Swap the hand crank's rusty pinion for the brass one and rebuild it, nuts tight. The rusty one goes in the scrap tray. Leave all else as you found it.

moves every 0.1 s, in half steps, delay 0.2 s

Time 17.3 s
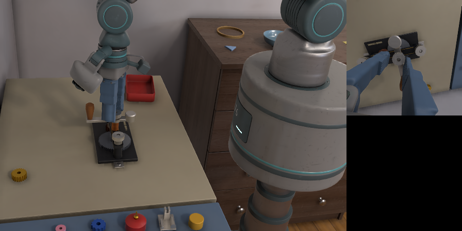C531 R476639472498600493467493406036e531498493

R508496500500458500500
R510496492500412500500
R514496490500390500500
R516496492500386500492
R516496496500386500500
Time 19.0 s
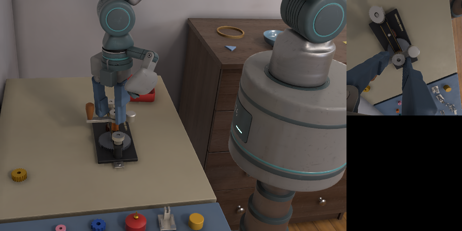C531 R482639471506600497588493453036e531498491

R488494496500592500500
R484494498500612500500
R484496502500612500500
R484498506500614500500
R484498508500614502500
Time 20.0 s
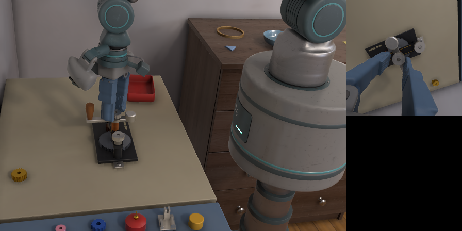C531 R475639473497600494452493412029e531497493

R510496492500414500500
R514496490500390500492
R516496492500386500500
R518496496500386500500
R518496500500386500500
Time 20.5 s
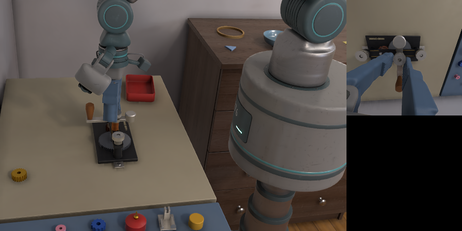C531 R477639471500600493506493400027e531497493

R518496502500386500500
R516496504500394500510
R512496504500432500508
R508496502500482500500
R498498498500542498500
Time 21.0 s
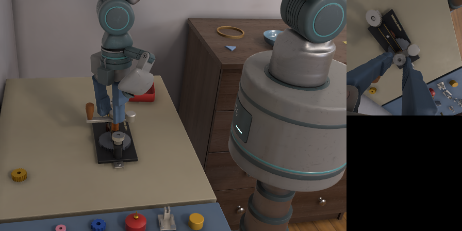C531 R481638471505600496586493449036e531497492

R490498496500588498500
R484498498500610500500
R484496502500612500500
R484496504500612500500
R484498508500614502500
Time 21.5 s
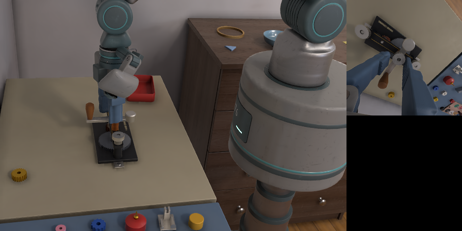C531 R479638470503600494545493411035e531498492

R488498512500614502500
R490498514500606502485
R496498510500568500500
R500498504500520500500
R506498498500458500500
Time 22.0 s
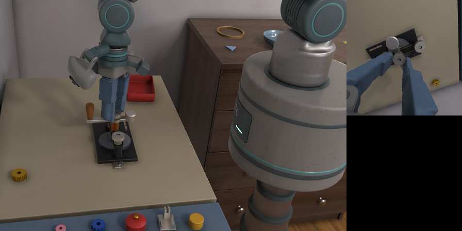C531 R475638473497600494452493413028e531497493

R510498492500412500491
R514498492500390500500
R516498494500386500500
R516498496500386500500
R518498500500386500500
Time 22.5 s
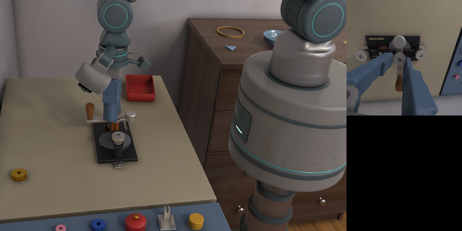C531 R477638471500600493506493400028e531497493

R518498504500386500500
R516498506500394500510
R512498504500432500508
R506498500500480500500
R498498498500540500500
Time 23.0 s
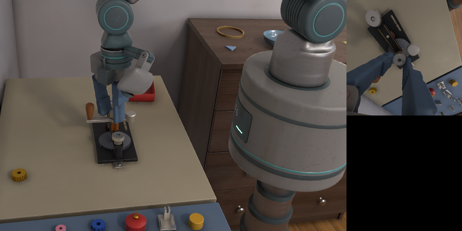C531 R481638471506600496585493448028e531498492

R490498496500586500500
R486496498500608500500
R484496500500614500500
R484496506500614502500
R486498508500614502500
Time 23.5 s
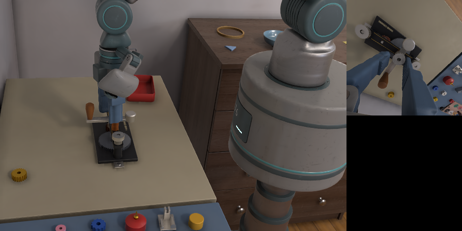C531 R479638470503600494545493411036e531498492

R488498512500612500500
R490498512500606500484
R496498510500568500500
R502498506500520502500
R506498500500458502500
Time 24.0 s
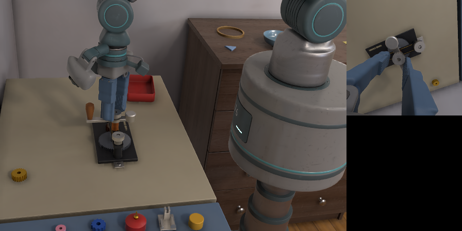C531 R475638473497600494452493413036e531497493

R510496494500412500500
R514496492500390500500
R516496494500386500491
R516496496500384500500
R516496500500386500500
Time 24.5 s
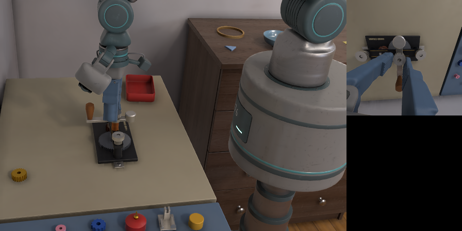C531 R477638471500600493505493400028e531497493

R516496502500386500500
R516496504500392500510
R512496504500430500508
R506496500500480500500
R498496496500540500500
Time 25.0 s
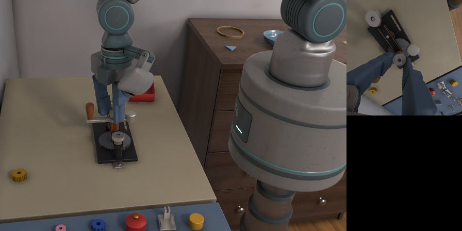C531 R481638471506600496585493448028e531497492

R490496494500586500500
R486496496500610500500
R484498500500614500500
R484498506500614500500
R486498508500614500500
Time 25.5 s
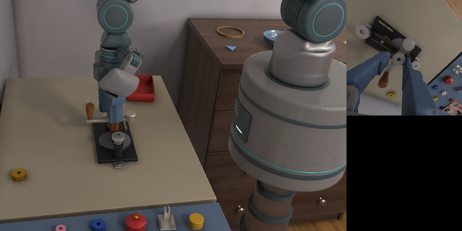C531 R479638470503600494545493411036e531497492

R488498512500612500500
R490498512500604500484
R496498512500568500500
R500496508500528502500
hold
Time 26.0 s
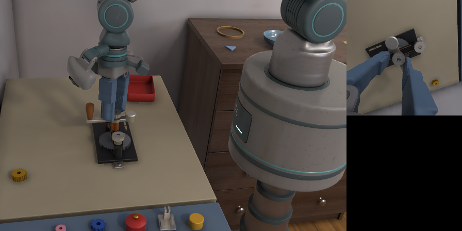C531 R475638472497600494452493412036e531497493

R502496502
hold
R502496502500498500492
hold
R502496502500500500500
hold
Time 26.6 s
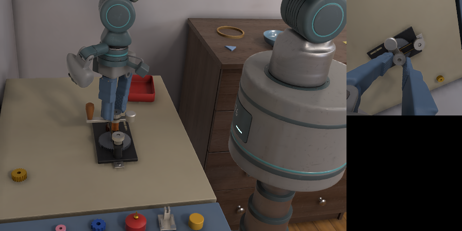C531 R475638473496600494448493415028e531497494

hold
R506496496500454500500
R510496492500410500500
R514496492500388500500
R516496494500388500500
R518496496500386500500
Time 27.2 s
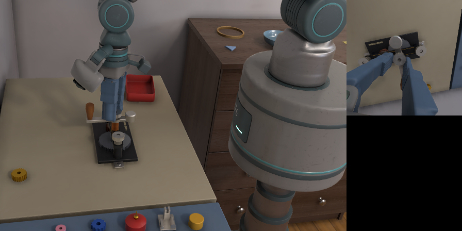C531 R476638472499600493486493401027e531497493

R518496500500386500500
R518496504500386500500
R516496506500394500510
R512496504502432500508
R508496500502482500500
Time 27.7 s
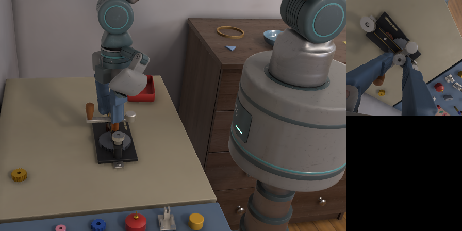C531 R481638471505600495576493436027e531497492

R498496498500542500500
R490498496498586500500
R484498498500610500500
R484498502500614500500
R484498504500614500500
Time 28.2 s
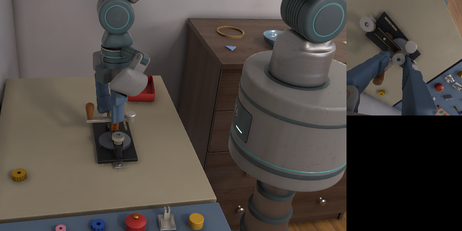C531 R480638470504600494562493422036e532497492

R486498508498612500500
R488498512500612500500
R490496514500606502484
R496496510500568502500
R502498506500520502500
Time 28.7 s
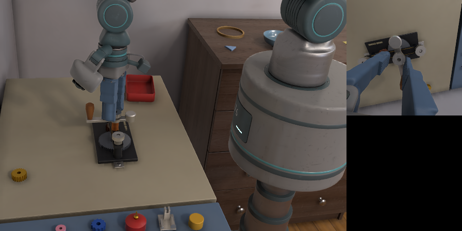C531 R476638472498600494467493406036e531497493

R504498498500460500500
R510498492500412500500
R512498492500390500500
R514498494500386500500
R516498496500386500500
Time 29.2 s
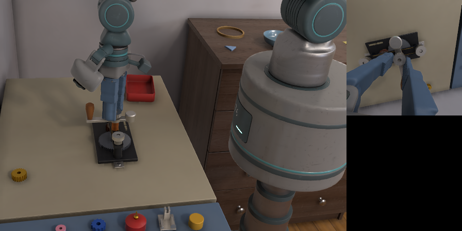C531 R477638472499600493486493401027e531497493

R518498498500386500500
R518498502500386500500
R516498504500394500510
R512498504500432500508
R508498500500480498500
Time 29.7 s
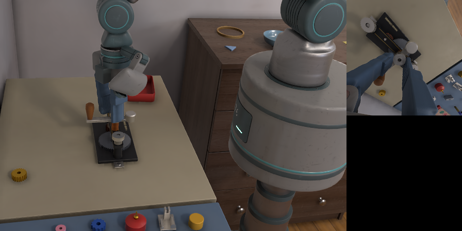C531 R481638471505600495576494435027e531497492

R498498498500540498500
R490496496500586500500
R484496498500610502500
R484498502500614500500
R484498506500614500500
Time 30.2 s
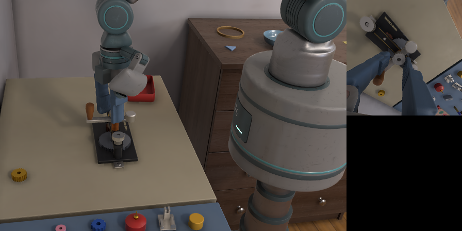C531 R480638470504600495562493422035e531497492

R486498508500614500500
R488496510500612502500
R490498512500606502485
R496498510500568502500
R502498508500520500500
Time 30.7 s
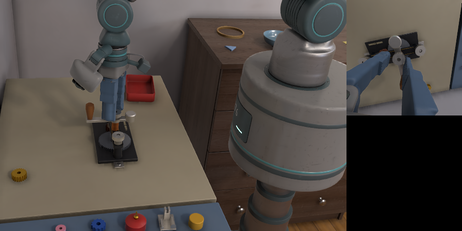C531 R476638472498600494467493406035e531497493

R506496498500460500500
R510496492500412500500
R514496490500388500492
R516496492500386500500
R516496496500388500500
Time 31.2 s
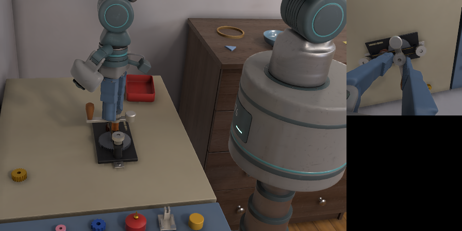C531 R477638472499600493486493401027e531497493

R518496500500388500500
R518496502500386500500
R516496504500394500510
R512496504500432500508
R508496500500480500500
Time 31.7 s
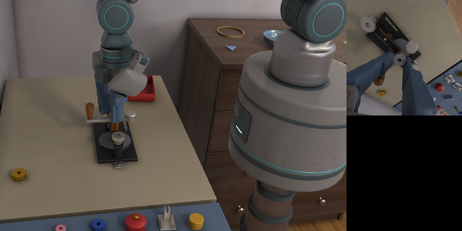C531 R481638471505600496576493436027e531497492

R498498498500540500500
R490498496500588500500
R484498498500610500500
R484498502498614500500
R484498506498614500500
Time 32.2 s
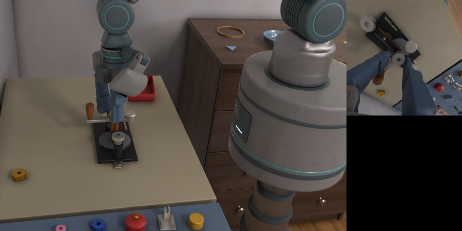C531 R480638470504600495562494422035e532497492

R486496508500614500500
R488496510500612500500
R490498512500604502485
R496498512500568502500
R502498508500520500500
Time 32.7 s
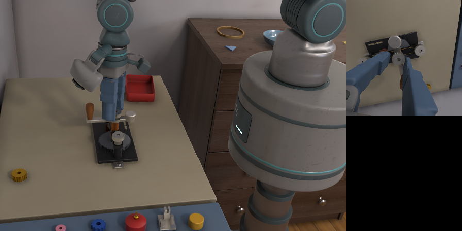C531 R476638472498600493467493406035e531497493

R506496500500460500500
R510496492500414500500
R514496492500390500500
R516496492500384500492
R518496496500384500500
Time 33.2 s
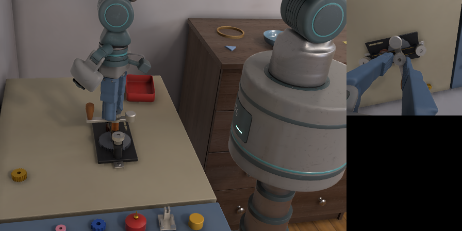C531 R477638472499600493485493401027e531497494

R518496500500386500500
R518496502500388500500
R516496504500394500510
R512496504500432500508
R508496502500474500500
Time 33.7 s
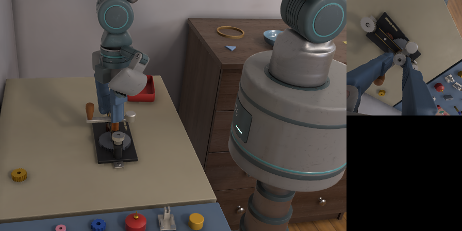C531 R481638471505600495576493436027e531497492

hold
R504498500
hold
R502498500500500500500
hold
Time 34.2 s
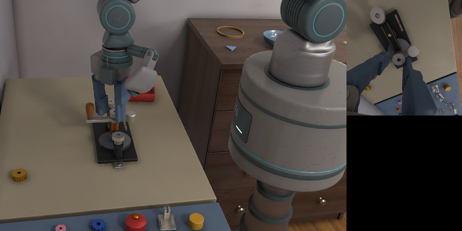C531 R482638471506600497588493453035e532497492

hold
R496498500500546500500
R488498496500590500500
R484498498500612500500
R484498502500612500500
R484498506500614500500
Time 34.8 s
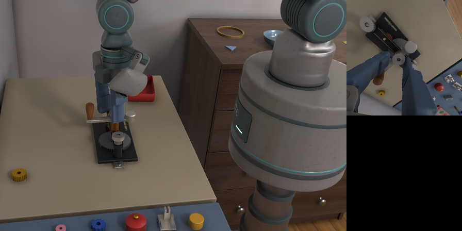C531 R480638470504600495562493422035e532497492

R484498508500614502500
R488498510500612502500
R492496512500604502485
R496496510500568500500
R500498508500520500500
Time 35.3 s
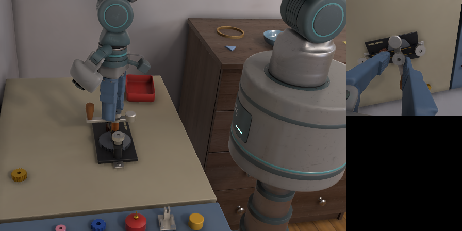C531 R476638472498600494467493406035e531497493

R506498500500460500500
R510498492500414502500
R512498492500388502500
R516498492500384500492
R516498496500386500500
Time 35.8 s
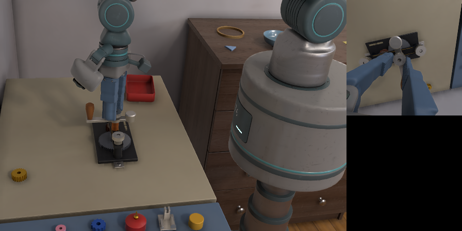C531 R477638472498600493485493401027e532497493

R516498498500388500500
R516498502500386500500
R516498504500394500510
R512498504500432500508
R508498500500480500500
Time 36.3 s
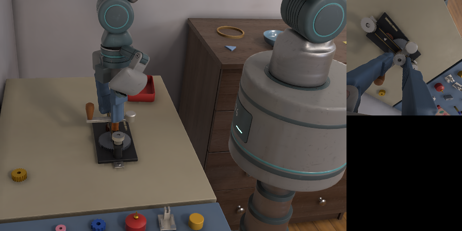C531 R481638471505600495576493436027e531497492

R498498498500540500500
R490498496500586500500
R484498498500610500500
R484498502500614500500
R484496506498614500500
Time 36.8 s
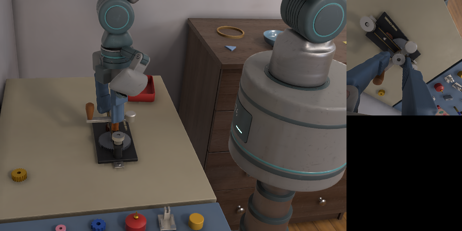C531 R480638470504600495562493422035e532497492

R486496508498614500500
R488496510500612500500
R490498512500604500485
R496498512500568502500
R502498508500520502500
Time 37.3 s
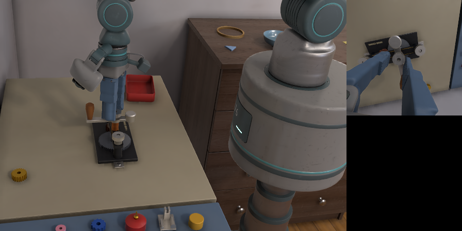C531 R476638472498600493467493406035e531497493

R506496498500460500500
R510496492502414500500
R514496492502390500491
R516496494500386500500
R518496496500386498500
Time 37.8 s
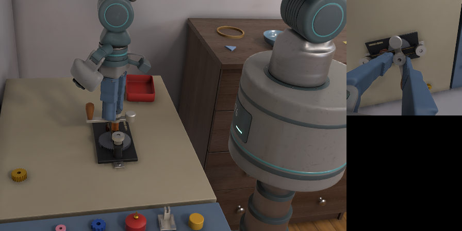C531 R477638472499600493485493401028e532497493

R518496500500386500500
R518496502500386500500
R516496504500394500510
R512496504500432498508
R508496500500482498500
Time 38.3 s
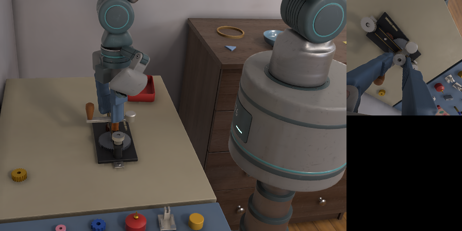C531 R481638471505600496576494436027e532497492

R498498498500542500500
R490498496500586500500
R484498498500608500500
R484498502500614500500
R486498506500614500500
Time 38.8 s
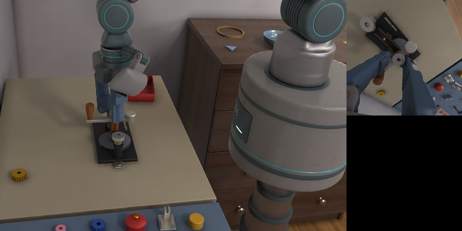C531 R480638470504600495562493422036e532497492

R486498508500614502500
R486496510500612502500
R490496512500606502484
R496498512500568500500
R502498508500520500500
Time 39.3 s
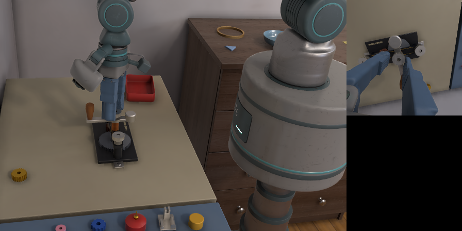C531 R476638472498600493467493406036e531497493

R506498498500458500500
R510498492500412500500
R514498492500390500500
R516498494500388500500
R516498496500386500500
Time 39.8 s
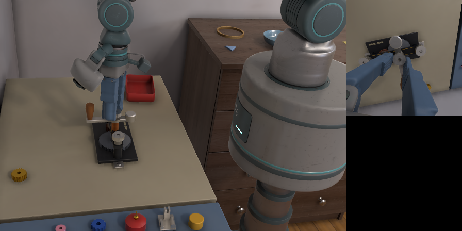C531 R477638472499600493486493401028e531497493

R518498500500386500500
R518496502500386500500
R516496506500394500500
R510494504500432500500
R504492504500474500500
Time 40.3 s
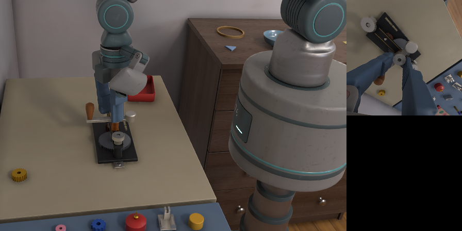C531 R481638471505600496576493436028e531497492

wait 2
R500494502
R500496502500500500510
R502498500500500500508
R504498498500508500500
R498498498500546500500
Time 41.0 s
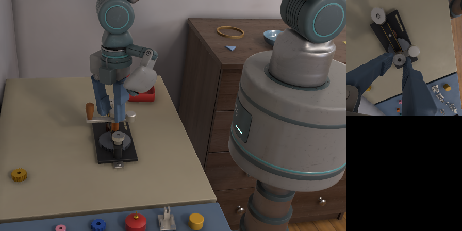C531 R481638471506600497588493453028e532497492

R490498496500586500500
R484498498500608500500
R484498502500612500500
R486498506500614500500
R486496508500614502500
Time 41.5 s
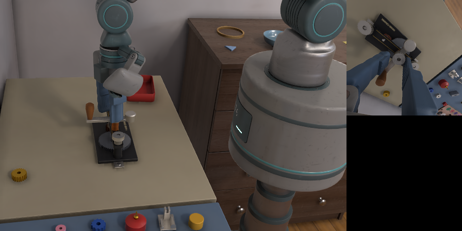C531 R479638470504600494554493416036e531497492

R488496510500612502500
R490498512500604502484
R496498512500568500500
R502498508500520500500
R506498500500460500500
